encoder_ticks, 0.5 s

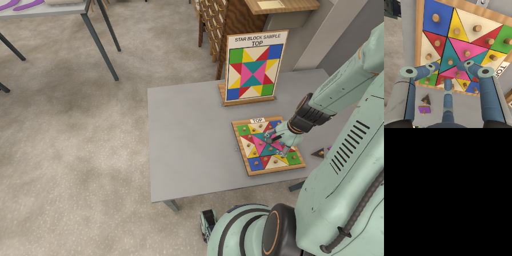R joints 32 23 134 12 18 -29, 277 -185 74, 0 0 -100, 97 -25 0, 39, tips 0 -27 147, 24 14 146, -23 14 146. Torso joints 287. Base. Head -8 60. Camera 38 201 722, 49 -7 -87, -14 -99 0
2411,2306,3574,2190,2248,1717,39,0,-27,147,24,14,146,-23,14,146,287,0,0,2048,1956,2731

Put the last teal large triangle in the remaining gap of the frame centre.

2620,2177,3574,2169,2396,1540,40,0,-28,146,25,14,146,-24,14,147,287,0,0,2048,1956,2731
